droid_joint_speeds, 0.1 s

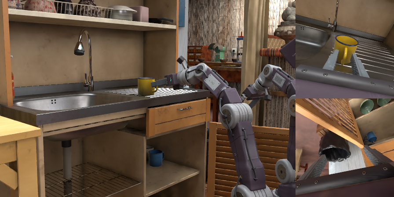R joints 34 -14 84 13 71 -20, 383 -339 371, 64 -18 -74, 25 97 -2, 110. L joints -23 14 50 -32 46 -150, 602 67 509, 97 0 -24, 1 -100 1, 38. Torso joints 49. Camera -413 1211 651, 68 -72 -14, -73 -68 1

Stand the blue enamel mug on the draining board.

[-0.32, 0.02, 0.12, -0.20, 0.01, 0.22, 0.36, -0.10, -0.29, 0.32, -0.14, 0.03, 0.13, 0.66, 0.000]
